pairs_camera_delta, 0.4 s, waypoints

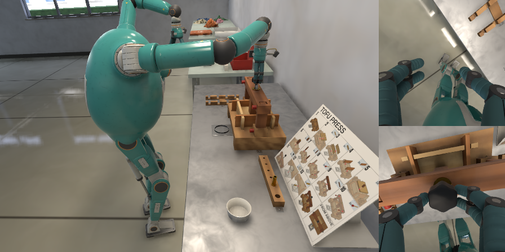R 325 -229 1125, 5 86 51, -17 51 -84, 38, tips 0 -28 145, 12 27 147, -12 27 146. L -70 -468 1488, 5 86 51, 71 33 -62, 56, tips 0 37 146, 12 -36 147, -12 -36 146. Base. Camera 1418, -5 -86 -51

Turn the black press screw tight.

R: position x=+0 y=+1 z=+1 rotation rx=+0.0 ry=-0.1 rz=-0.1 grip=+9 thumb thumb_x=+0 thumb_y=-5 thumb_z=+0 index index_x=+0 index_y=+5 index_z=+0 middle middle_x=+0 middle_y=+5 middle_z=+0 | L: position x=+0 y=+0 z=+0 grip=+1 thumb thumb_x=+0 thumb_y=+1 thumb_z=+0 index index_x=+0 index_y=+0 index_z=+0 middle middle_x=+0 middle_y=+0 middle_z=+0 | base forward=+0 left=+0 turn_left=+0.0
